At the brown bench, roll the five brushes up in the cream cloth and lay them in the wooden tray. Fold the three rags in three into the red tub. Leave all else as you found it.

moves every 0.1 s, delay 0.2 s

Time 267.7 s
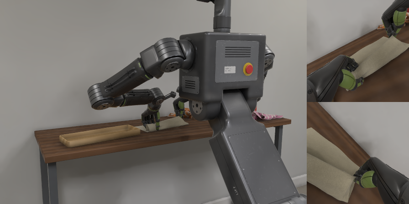C509 R541588652500600500438500578000t513542625i520551626m504546625r487547622l473549609e631548614 L509592609519597517545507411020t517468624i521428625m504437626r487437621l472435609e452541529

R500506501
R500503501
hold
hold
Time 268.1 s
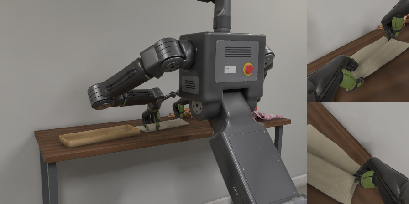C509 R541591652500600500438500578000t513542625i520551626m504546625r487547622l473549609e631549613 L509592609519597517545507411020t517468624i521428625m504437626r487437621l472435609e453541529

hold
Rt504520491i500488495m500497497r500502500l499501500
Rt503508496i501500499m500504499r500508500l499506500
Rt502495499i501507499m499513500r500512500l499510500
Rt501491500i500512500m499514501r500514500l500513501
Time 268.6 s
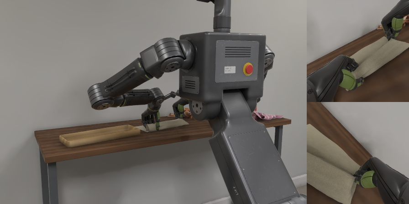C509 R541591652500600500438500578000t514540625i521550625m504547624r487549622l472551609e631549613 L509592609519597517545507411020t517468624i521428625m504437626r487437621l472435609e452541529

Rt501489501i500514500m500511501r500509500l500508500
Rt500493501i500508500m501506501r500505500l500506500
Ri500502500m501503500l500503500
hold
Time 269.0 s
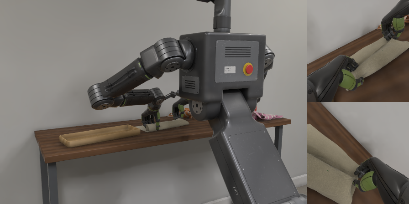C509 R541591652500600500438500578016t515531625i521564626m503561625r487562622l472562609e631549613 L509592609519597517545507411020t517468624i521428625m504437626r487437621l472435609e452541529

hold
Rt500501500i500499500
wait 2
R500497499t500489500i500511500m500511500r500511500l501510500
R500494499t500477500i500523500m500519501r500522500l499521500
R500490499t500471500i500528500m500524501r500529500l498527498
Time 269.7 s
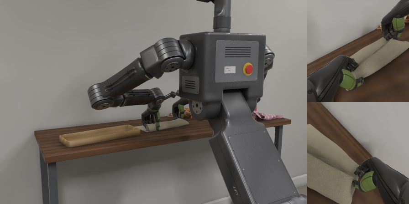C509 R541591652500600500438500578020t515530625i521564626m504564625r487565622l472567610e631549613 L509592609519597517545507411020t517468624i521428625m504437626r487437621l472435609e453541529

R501487499i500521499m500518500l500520497
R501485499m500513499
R500484498m500507499
R498487494499499502500i500501500
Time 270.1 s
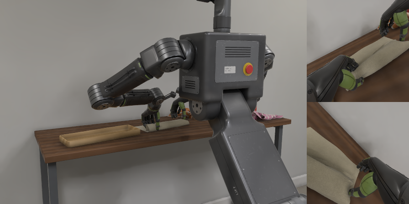C509 R541586652500600501438499578074t515502625i521592625m504590626r487593622l472594608e631548614 L509592609519597517545507411020t517468624i521428625m504437626r487437621l472435609e453541529

R497491490498499504500l500501500
R496495487497500505500
R495497485497500505500
R494499483497500505500
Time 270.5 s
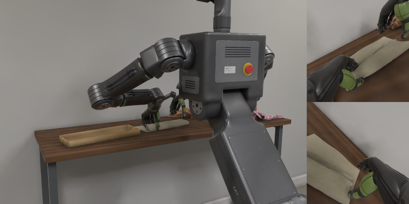C509 R540582649495600498438498578078t515501625i521594625m504593625r487594622l472595607e631548614 L509592609519597517545507411020t517468624i521428625m504437626r487437621l472435609e452541529

R494499483497500506500
R494498483497500506500
R495498483497500505500
R495499483497499506500
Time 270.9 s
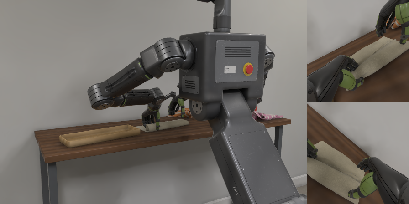C509 R537582641487599494438497578078t515501625i521594625m504593625r487594622l473594608e633551611 L509592609519597517545507411020t517468624i521428625m504437626r487437621l472435609e452541529

R495500484497499506500
R496503487497500504500
R497507490498500503500
R498512493
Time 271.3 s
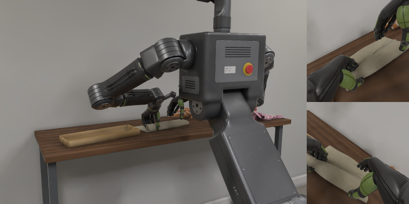C509 R534582635479597489438495578078t515501625i521594625m504593625r487594622l473594608e634553609 L509592609519597517545507411020t517467624i521428625m504437626r487437621l472435609e453541529

R500515496e502503496
R500514497
R501512498
R501509498
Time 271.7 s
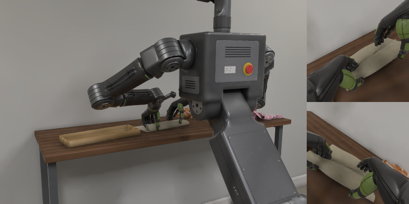C509 R533588633478597489437495578078t515501625i521594625m504593625r487594622l473594608e635555606 L509592609519597517545507411020t517467624i521428625m504437626r487437621l472435609e453540529

R500505499
R500502499
hold
hold
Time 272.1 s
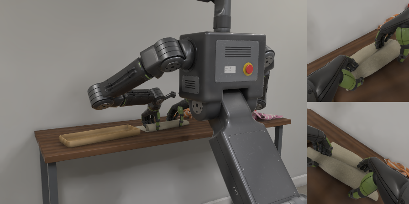C509 R533591633478597489437495578078t515501625i521594625m504593625r487594622l473594608e635556605 L509592609519597517545507411020t517467624i521428625m504437626r487437621l472435609e453540529

hold
R501500499t500510499i500487500m500488500r500488500l500488502
R501500499500501500500
Rt500510500i500487500m500488500r500488500l500488501
R501499498t500511500i500488500m500488500r500488500l500490500
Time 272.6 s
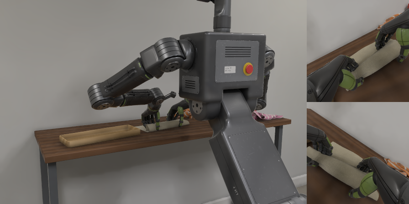C509 R534592633478597489438495578061t515508624i521584625m504584625r487585622l473584610e635556605 L509592609519597517545507411020t517467624i521428625m504437626r487437621l472435609e453540529

R501499498501501500500t500511500i500488500m500488500r500488500l500490500
R501499498t500510500i500488500m500488500r500488500l500489500
R501499498t500501500i500499500m500499500r500495500l500496500
R501501498500501500500t500507499i500497499m500499499r500495500l500497500
